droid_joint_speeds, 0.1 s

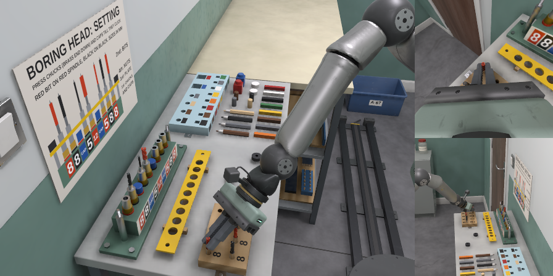R joints -8 47 28 98 3 -9 -30, 641 376 879, 54 54 -64, 71 -71 0, 6. Torso joints 481. Base. Camera 527 861 1515, 19 -79 -59, -97 -22 -2

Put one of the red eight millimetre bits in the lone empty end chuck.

[0.00, -0.14, 0.00, 0.01, 0.03, 0.10, 0.03, 1.00, 0.000, 0.000, 0.000, 0.00]
